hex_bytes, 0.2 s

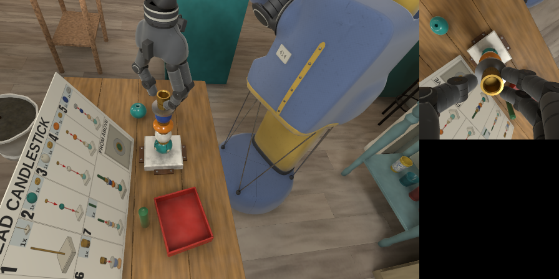R -52 402 432, 1 100 -1, 87 -1 -50, 32, tips 0 -28 177, 15 26 178, -15 27 178. Camera 663, 12 79 60, 99 -16 0

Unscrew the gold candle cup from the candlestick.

80F8068007F380ACBFCA4800800800800800800800800800
